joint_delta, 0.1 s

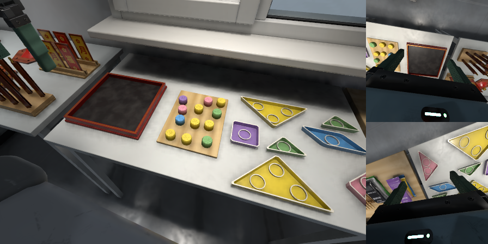R joints 112 61 -55 102 89 -116 39, 496 -381 203, 0 -1 -100, 0 100 -1, 110. L joints 37 120 18 115 126 -94 31, 375 401 307, 0 0 -100, 0 100 0, 110. Torso joints 306. Base. Head 21 50. Camera 217 28 462, 60 23 -77, 36 -93 0

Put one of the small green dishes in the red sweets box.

R500501500501500500500500 L501500500501500500501500 B512531512
